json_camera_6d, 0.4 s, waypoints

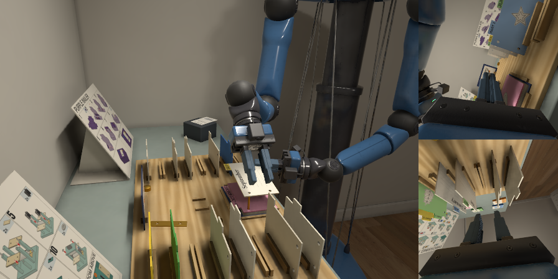R 114 85 638, 15 89 -43, 98 -6 21, 28. L 153 79 904, -100 -8 6, -4 88 47, 2. Base. Camera 489, 1 -93 -36
{"right": {"position": [0.114, 0.085, 0.638], "rotation": [-0.156, 0.450, 0.879, 0.977, -0.063, 0.205], "gripper": 0.028}, "left": {"position": [0.153, 0.079, 0.904], "rotation": [0.087, -0.469, 0.879, -0.044, 0.880, 0.474], "gripper": 0.002}, "base": [0.000, 0.000, 0.000]}

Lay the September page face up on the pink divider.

{"right": {"position": [0.189, 0.080, 0.654], "rotation": [-0.155, 0.451, 0.879, 0.976, -0.066, 0.206], "gripper": 0.028}, "left": {"position": [0.153, 0.083, 0.906], "rotation": [0.087, -0.468, 0.880, -0.044, 0.880, 0.472], "gripper": 0.000}, "base": [0.000, 0.000, 0.000]}
